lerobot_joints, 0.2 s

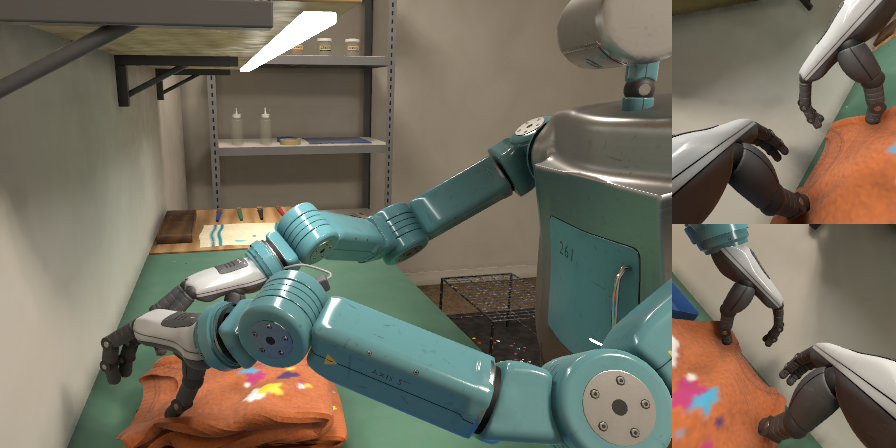R joints 68 11 -54 78 12 -56 41, 711 -18 83, 40 12 -91, 87 24 42, 60, tips 15 9 125, 21 84 126, 4 84 125. L joints 65 13 -32 66 47 -44 -14, 749 87 90, 39 -25 -88, -74 49 -47, 60, tips 15 -9 124, 21 -84 125, 4 -84 125. Torso joints 214. Base. Camera 643 661 414, -18 -95 -24, -98 18 0
{"right_j1.pos": 67.8, "right_j2.pos": 10.9, "right_j3.pos": -53.6, "right_j4.pos": 78.3, "right_j5.pos": 12.3, "right_j6.pos": -55.6, "right_j7.pos": 41.2, "right_grip.pos": 62, "right_thumb_x.pos": 15.0, "right_thumb_y.pos": 9.3, "right_thumb_z.pos": 124.7, "right_index_x.pos": 21.5, "right_index_y.pos": 84.2, "right_index_z.pos": 125.6, "right_middle_x.pos": 4.3, "right_middle_y.pos": 84.2, "right_middle_z.pos": 125.0, "left_j1.pos": 64.9, "left_j2.pos": 12.8, "left_j3.pos": -31.7, "left_j4.pos": 65.6, "left_j5.pos": 47.0, "left_j6.pos": -44.3, "left_j7.pos": -13.8, "left_grip.pos": 63, "left_thumb_x.pos": 15.1, "left_thumb_y.pos": -8.9, "left_thumb_z.pos": 124.5, "left_index_x.pos": 21.1, "left_index_y.pos": -84.3, "left_index_z.pos": 125.4, "left_middle_x.pos": 4.3, "left_middle_y.pos": -84.3, "left_middle_z.pos": 125.3, "t1.pos": 214.2, "forward.pos": 0.0, "left.pos": 0.0, "turn_left.pos": 0.0}

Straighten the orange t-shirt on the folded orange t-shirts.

{"right_j1.pos": 67.8, "right_j2.pos": 10.9, "right_j3.pos": -53.6, "right_j4.pos": 78.3, "right_j5.pos": 12.3, "right_j6.pos": -55.6, "right_j7.pos": 41.2, "right_grip.pos": 63, "right_thumb_x.pos": 15.0, "right_thumb_y.pos": 9.3, "right_thumb_z.pos": 123.7, "right_index_x.pos": 21.4, "right_index_y.pos": 84.0, "right_index_z.pos": 124.7, "right_middle_x.pos": 4.4, "right_middle_y.pos": 84.8, "right_middle_z.pos": 124.9, "left_j1.pos": 65.0, "left_j2.pos": 13.4, "left_j3.pos": -31.4, "left_j4.pos": 65.2, "left_j5.pos": 48.3, "left_j6.pos": -44.2, "left_j7.pos": -15.0, "left_grip.pos": 63, "left_thumb_x.pos": 15.2, "left_thumb_y.pos": -9.1, "left_thumb_z.pos": 124.5, "left_index_x.pos": 21.1, "left_index_y.pos": -84.4, "left_index_z.pos": 125.5, "left_middle_x.pos": 4.3, "left_middle_y.pos": -84.5, "left_middle_z.pos": 125.3, "t1.pos": 214.2, "forward.pos": 0.1, "left.pos": 0.0, "turn_left.pos": 0.0}
